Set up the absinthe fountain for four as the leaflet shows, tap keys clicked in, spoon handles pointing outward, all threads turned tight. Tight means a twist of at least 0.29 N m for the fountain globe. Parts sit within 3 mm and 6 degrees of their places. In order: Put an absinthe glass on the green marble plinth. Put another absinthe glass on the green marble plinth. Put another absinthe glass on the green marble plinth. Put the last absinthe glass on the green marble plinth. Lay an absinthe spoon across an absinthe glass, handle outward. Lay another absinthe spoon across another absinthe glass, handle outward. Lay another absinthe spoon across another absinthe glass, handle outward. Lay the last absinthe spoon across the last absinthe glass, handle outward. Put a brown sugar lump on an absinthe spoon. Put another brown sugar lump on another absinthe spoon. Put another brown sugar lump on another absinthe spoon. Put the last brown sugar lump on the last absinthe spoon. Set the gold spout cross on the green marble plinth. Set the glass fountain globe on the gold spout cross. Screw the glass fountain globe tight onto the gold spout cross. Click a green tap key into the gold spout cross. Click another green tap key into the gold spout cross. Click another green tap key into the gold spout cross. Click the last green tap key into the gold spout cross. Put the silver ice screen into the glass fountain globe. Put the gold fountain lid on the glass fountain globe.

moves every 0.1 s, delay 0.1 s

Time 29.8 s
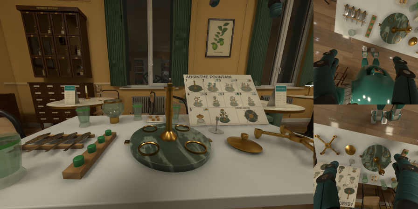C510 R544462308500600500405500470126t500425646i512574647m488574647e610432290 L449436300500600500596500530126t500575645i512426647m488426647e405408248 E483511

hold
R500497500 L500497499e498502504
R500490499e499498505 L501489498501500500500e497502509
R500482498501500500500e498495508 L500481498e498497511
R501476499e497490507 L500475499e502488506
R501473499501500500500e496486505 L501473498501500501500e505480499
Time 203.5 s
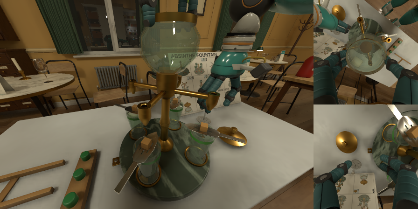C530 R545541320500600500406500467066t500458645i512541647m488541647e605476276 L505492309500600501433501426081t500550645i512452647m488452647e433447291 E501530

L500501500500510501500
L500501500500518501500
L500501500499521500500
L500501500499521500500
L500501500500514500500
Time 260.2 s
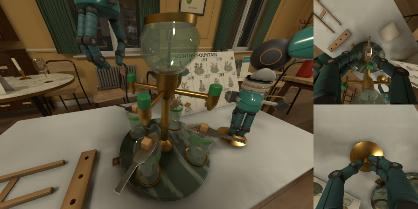C530 R567566319499600499456499410010t500486645i512513646m488512646e613477269 L470511321500600500545500589033t500526645i512475647m488475647e405452284 E501530

Rt500517492i500487495m500488495
Rm500488495
Rt500517492
R500499500
R500491500
R500481500
R499468500
R499457499
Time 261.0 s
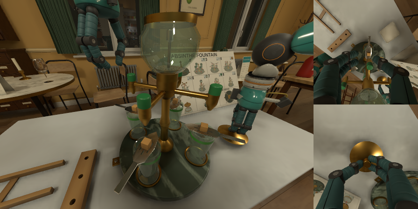C530 R567560319499600500456499410009t500487644i512514646m488512646e614473268 L470511321500600500545500589033t500526645i512475647m488475647e405452284 E501530

R499450499e505473496
R498447499e504471496
R497447499e502474496
R496447498e501476496
R495446498
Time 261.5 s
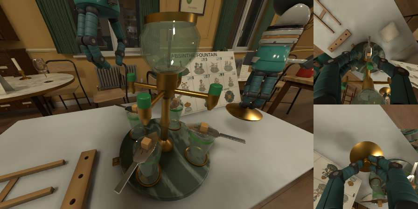C530 R566532318500600500456500410009t500487644i512514646m488512646e617458265 L470511321500600500545500589033t500526645i512475647m488475647e405452284 E501530

R494448496i500486494
R491447496
R490447495
R487449493e492479502
R483450491e490478503
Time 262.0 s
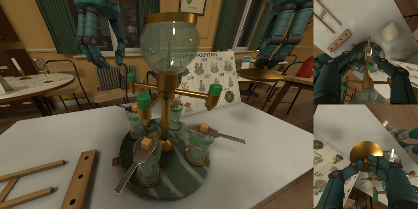C530 R561503316500600500457500410009t500487644i512513646m488512646e615447265 L470511321500600500545500589033t500526645i512475647m488475647e405452284 E501530

R476455488e487479505
R469461485499500500500e484481508
R461472484e479485513
R454482485499500501500e475489517
R450485489e469489519
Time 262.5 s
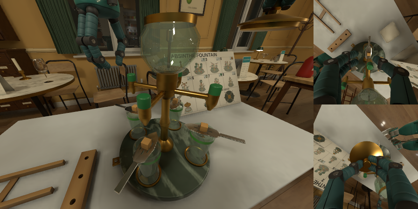C530 R545483309500600499457499410009t500487644i512513646m488512646e605437270 L470511321499600500545500589033t500526645i512475647m488475647e405452285 E501530

R449486494e463490521
R448485499499500500500e458489520
R450488502e456490518
R454488504e459491514
R461491504e464493510
